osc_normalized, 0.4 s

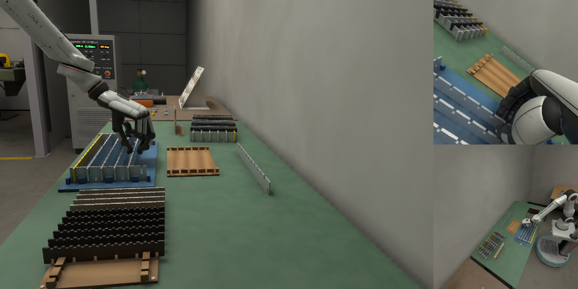R 575 159 55, 7 0 -100, 98 -17 7, 11, tips 22 51 176, 34 83 178, 9 83 177, -14 58 89, -31 57 80. Base. Camera 482 -863 344, 33 91 -26, 94 -34 2

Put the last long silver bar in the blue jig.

[0.135, -0.068, 0.222, 0.000, 0.000, 0.000, 0.81, -0.001, 0.007, -0.001, 0.000, 0.000, 0.000, 0.000, 0.000, 0.000, 0.001, -0.008, 0.021, 0.003, 0.001, 0.006, 0.000, 0.000, 0.000]
